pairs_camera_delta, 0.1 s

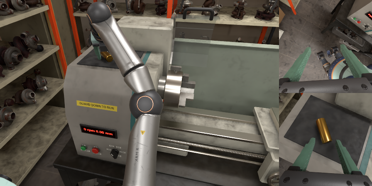R -124 -146 767, -5 33 94, 99 -8 8, 55. L -594 163 410, 18 50 85, 90 -44 7, 80. Camera 1678, -1 -82 -58

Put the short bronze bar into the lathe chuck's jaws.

R: position x=+0 y=+5 z=+14 rotation rx=+0.1 ry=+0.0 rz=+0.1 | L: position x=+0 y=+0 z=+0
